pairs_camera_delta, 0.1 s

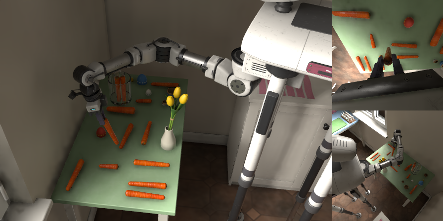R -261 36 1379, 17 73 66, -6 -66 75, 24. Base. Camera 1161, 3 -75 -67

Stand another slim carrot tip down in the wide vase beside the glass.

position x=+13 y=-60 z=-3 rotation rx=-1.0 ry=-4.8 rz=+2.0 grip=-5 | base forward=+0 left=+0 turn_left=+0.0
